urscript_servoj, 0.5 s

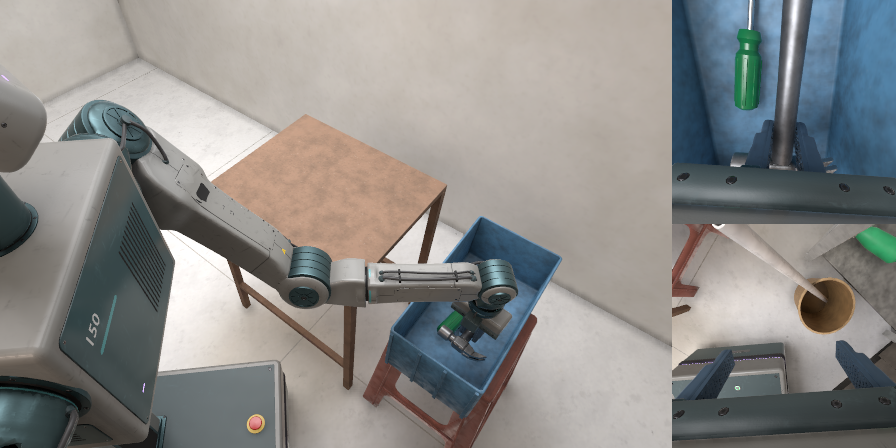R joints 6 0 108 0 -114 0, 474 -240 566, 0 0 -100, 0 -100 0, 110. L joints 43 -12 51 -9 -94 48, 715 100 565, 0 0 -100, 64 -77 0, 22. Torso joints 553. Camera 373 -318 1486, 6 64 -77, 99 -10 -1
servoj([0.1110, 0.0000, 1.8806, -0.0012, -1.9901, -0.0004]) # right
rq_move(0) # right
servoj([0.7436, -0.2146, 0.8843, -0.1552, -1.6392, 0.8328]) # left
rq_move(204) # left
set_torso([0.553])

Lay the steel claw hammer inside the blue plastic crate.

servoj([0.1102, 0.0003, 1.8818, -0.0008, -1.9900, -0.0003]) # right
servoj([0.7662, -0.1970, 0.6613, -0.1415, -1.4349, 0.8533]) # left
rq_move(255) # left
